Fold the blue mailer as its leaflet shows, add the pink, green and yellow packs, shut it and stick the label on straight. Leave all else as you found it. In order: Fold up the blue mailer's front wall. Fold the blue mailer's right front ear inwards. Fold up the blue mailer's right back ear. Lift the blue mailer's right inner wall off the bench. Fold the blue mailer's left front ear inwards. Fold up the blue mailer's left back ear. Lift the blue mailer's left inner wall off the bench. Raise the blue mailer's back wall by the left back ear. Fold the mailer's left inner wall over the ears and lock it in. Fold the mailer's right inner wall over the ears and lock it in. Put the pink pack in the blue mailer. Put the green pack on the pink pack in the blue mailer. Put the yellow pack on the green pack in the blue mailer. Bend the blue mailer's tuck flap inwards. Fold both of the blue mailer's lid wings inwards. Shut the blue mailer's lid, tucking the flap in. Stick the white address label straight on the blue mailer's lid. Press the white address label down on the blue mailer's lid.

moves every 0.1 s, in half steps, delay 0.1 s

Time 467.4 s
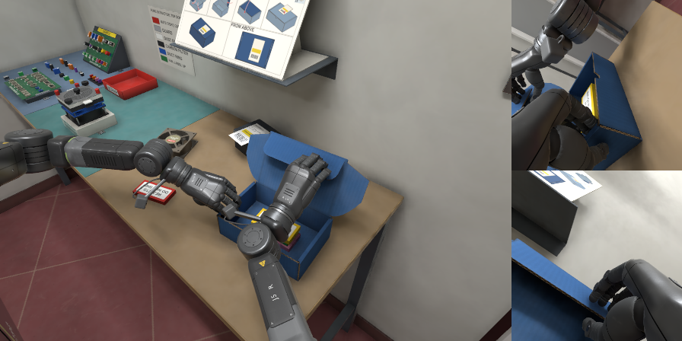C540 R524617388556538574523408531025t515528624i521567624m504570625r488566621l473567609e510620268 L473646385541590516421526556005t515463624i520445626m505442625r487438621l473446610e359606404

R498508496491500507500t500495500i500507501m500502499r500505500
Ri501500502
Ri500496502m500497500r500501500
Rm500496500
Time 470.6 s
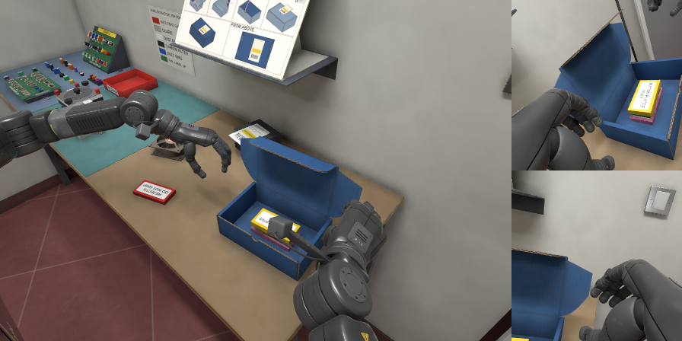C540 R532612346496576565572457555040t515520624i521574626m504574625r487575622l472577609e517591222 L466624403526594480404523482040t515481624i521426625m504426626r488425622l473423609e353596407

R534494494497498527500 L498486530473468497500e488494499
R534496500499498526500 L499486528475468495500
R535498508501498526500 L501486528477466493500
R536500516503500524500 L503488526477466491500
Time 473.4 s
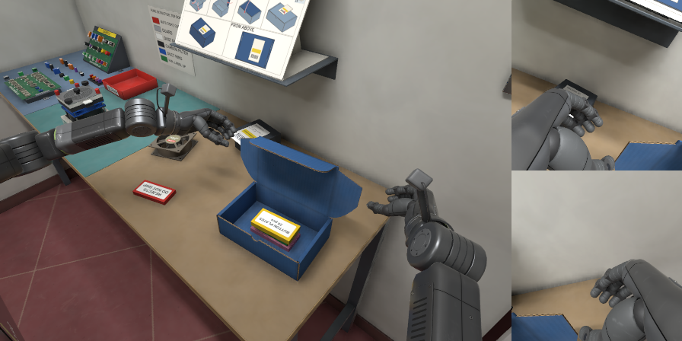C540 R557614363457556571586500552040t515520624i521574626m504574625r487575622l472577609e521596246 L474615425580556478474500403040t515481624i521426625m504426626r488425622l473423609e353608403

Re489538513
hold
Re495516507
hold
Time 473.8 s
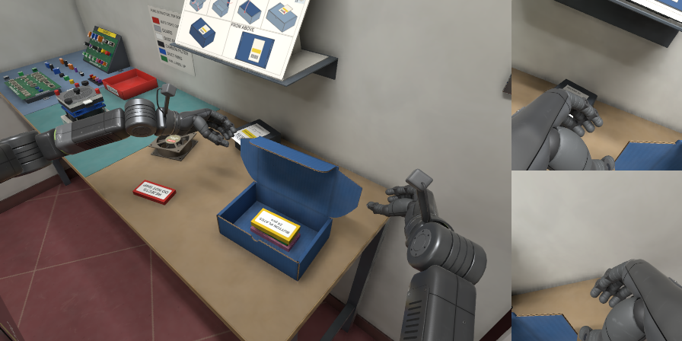C540 R557615363457556571586500552040t515520624i521574626m504574625r487575622l472577609e519603248 L474615425580556478474500403040t515481624i521426625m504426626r488425622l473423609e353608403

hold
hold
R479496510t500503500i500496500m500497500r500497500l500497500 L515498486t500498500i500502500m500503499r500503500l499503500
R462496523500502500500t500502500i500498500m500499500r500495500l500495500 L531498472t500495500i500504500m500505499r500505500l499505500
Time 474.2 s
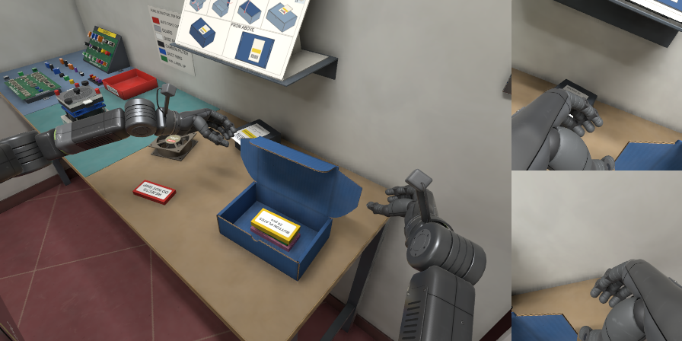C540 R557615363457556571586500552040t515520624i521574626m504574625r487575622l472577609e519604248 L474615425580556478474500403040t515481624i521426625m504426626r488425622l473423609e353608403

R449498532t501507499i500495499m500498500 L542498463m500505500r500505500
R450498534t500503500i500498500m500497500l500497500 L542498463t500499500i500500501m500499500
R449496532t500504499i500496499m500499500 L542498465500502500500t500494499i500502500m500501500
R453496530t500499500i500499500m500498500 L540496465t500501500i499500500m499500500e542504495
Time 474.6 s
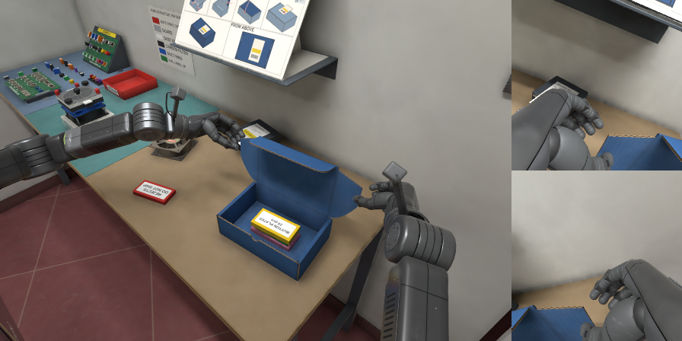C540 R549615368458556571586500551031t515525624i521570625m504572625r487570622l472573609e519605249 L482615420580556478474500403032t515477624i521429625m504430625r488430622l472427609e360610402

R468498520t500502500i500498500 L525496477t500495499i500503499m500503500e528500499
Rt500507499i500497499m500498499 Lt500501501i500501500m500501500
R496496500t500501500i500499500m500499500 Lt500497500i500502500
Ri500498500m500498500r500497500l500497500 Lt500501500m500501500r500502500l500503500
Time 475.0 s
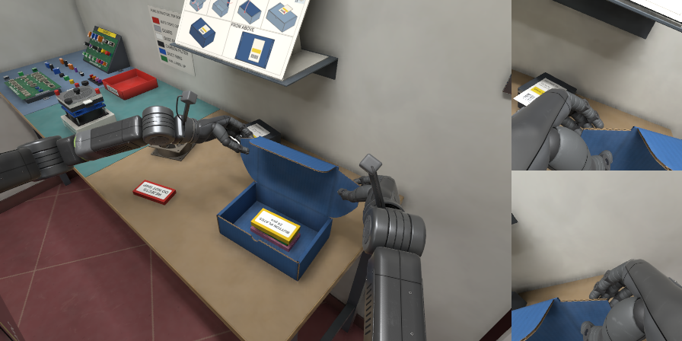C540 R543615372458556571586500551027t515527624i521567625m504570625r487570622l472572609e519606252 L487615415580556478473500404028t515474624i521431625m504431625r488430622l472428609e366611401

Rt500501501i500498501m500496501r500495500l500495500 Lt500496500i500504500m500504500r500505500l500506500
Rt500502501i500497501r500494500l500495500 Li500504500
Ri500496500m500495500r500494500l500495500 Li500504500m500504500r500505500l500505500
Rt500504500i500494500m500495500r500494500l500495500 Lt500497500i500504500m500504500r500505500l500505500
